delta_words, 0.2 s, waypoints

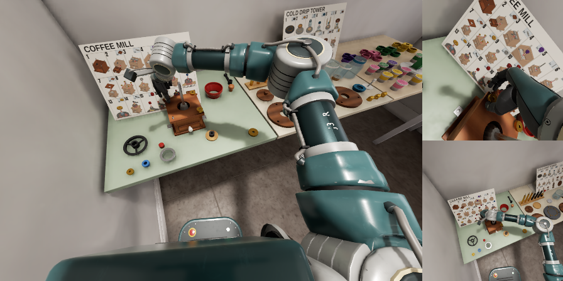R -196 393 470, 0 100 -1, -56 1 83, 33, tips 11 20 125, 24 69 125, 6 68 126, -10 40 66, -21 39 59. Base. Camera 513, 0 84 54, 100 0 0

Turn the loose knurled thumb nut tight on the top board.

R right 31 away 4 cw 2 close 5t505506500i501499500m500500499r500500500l500500500 B500500502
